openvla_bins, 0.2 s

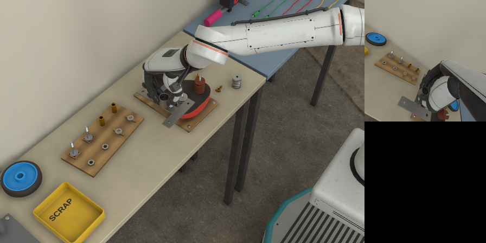R -49 -63 1312, 1 63 78, -77 -49 40, 19, tips 22 46 176, 33 85 178, 9 88 178, -14 59 81, -31 59 73. Base. Camera 1146, 0 -62 -78

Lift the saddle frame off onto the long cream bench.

120 160 121 127 127 128 8 128 128 128 128 128 128 128 128 128 128 129 127 128 128 128 128 128 128
